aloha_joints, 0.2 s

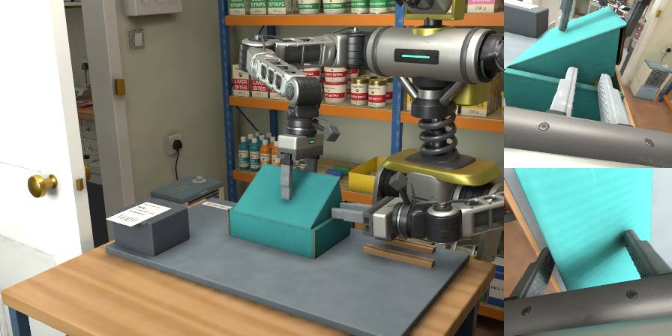R joints 92 21 -100 90 -94 77 -29, 481 -48 978, 12 2 -99, 98 15 12, 83. L joints 25 35 -40 85 -49 52 -94, 463 53 951, 17 -98 -6, -99 -17 -1, 26. Torso joints 472. Base. Camera 1377 749 1390, -66 -69 -29, -72 70 -4
[0.432, 0.606, -0.699, 1.475, -0.855, 0.903, -1.634, 0.24, 1.608, 0.366, -1.751, 1.574, -1.646, 1.341, -0.501, 0.75, 0.472, 0.000, 0.000, 0.000]

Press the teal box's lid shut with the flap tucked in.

[0.433, 0.606, -0.700, 1.473, -0.857, 0.903, -1.632, 0.24, 1.601, 0.364, -1.752, 1.564, -1.642, 1.342, -0.502, 0.75, 0.472, 0.000, 0.000, 0.000]
